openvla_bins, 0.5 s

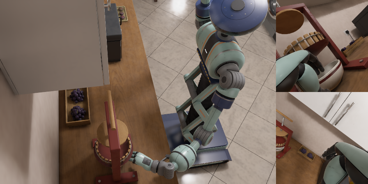R 210 -439 1208, -4 58 81, -99 11 -13, 96, tips 15 -12 123, 21 106 124, 4 106 125, -13 107 122. L -39 355 1457, -66 23 71, 66 63 41, 47, tips 15 -16 124, 21 -78 125, 4 -78 125, -13 -78 122. Camera 1450, 4 -58 -81

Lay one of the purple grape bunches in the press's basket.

128 128 128 128 128 128 255 128 128 128 128 128 128 128 128 128 128 128 128 173 101 132 129 128 118 100 128 122 128 128 132 128 128 132 128 128 132 128
